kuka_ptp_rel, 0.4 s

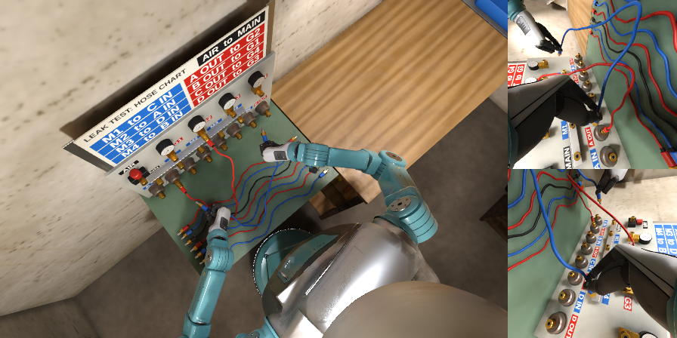R joints 24 36 -33 127 25 -66 -34, 482 -162 1043, 66 -25 -71, 35 94 0, 0, tips 13 38 125, 16 55 126, 7 45 63. L joints 20 42 -45 130 12 -58 -23, 435 139 992, 67 22 -71, -31 95 0, 0, tips 15 -38 125, 16 -55 127, 6 -45 63. Torso joints 411. Base. Camera 236 106 2104, 19 -16 -97, -64 -77 0

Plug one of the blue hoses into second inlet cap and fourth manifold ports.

R: PTP_REL {A1 8.49, A2 3.95, A3 -2.66, A4 -10.27, A5 22.47, A6 9.02, A7 -18.29}
R: SET_thumb({thumb_x -0.4, thumb_y -1.5, thumb_z 1.1})
R: SET_index({index_x 0.1, index_y 1.1, index_z 1.0})
R: SET_middle({middle_x 0.0, middle_y 0.0, middle_z -1.2})
L: PTP_REL {A1 11.93, A2 2.15, A3 -6.23, A4 -10.86, A5 20.35, A6 11.58, A7 -15.56}
